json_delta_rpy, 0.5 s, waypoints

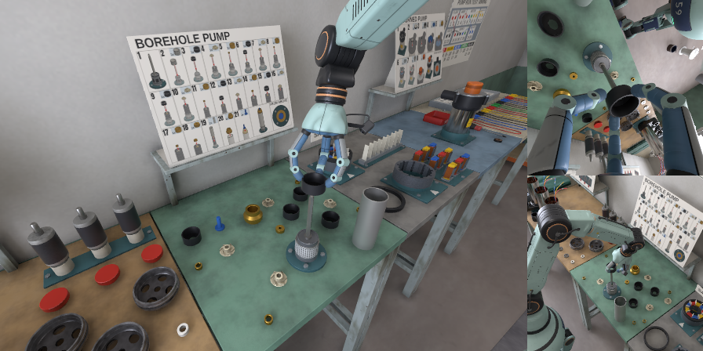R 392 -36 1034, -19 32 -93, -47 80 37, 46, tips 0 -23 147, 31 17 147, -30 16 147. Base. Camera 75 308 1336, 70 -46 -55, -57 -82 -3

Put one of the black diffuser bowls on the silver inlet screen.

{"arm": {"position": {"x": 0.3, "y": 1.3, "z": -101.7}, "rotation": {"roll": 0.7, "pitch": 0.1, "yaw": 0.0}, "grip": 0.22, "thumb": {"thumb_x": 0.0, "thumb_y": -0.1, "thumb_z": 0.0}, "index": {"index_x": -13.8, "index_y": -1.9, "index_z": -3.7}, "middle": {"middle_x": 13.6, "middle_y": -1.7, "middle_z": -3.7}}, "base": {"forward": -0.1, "left": 0.2, "turn_left": 0.0}}
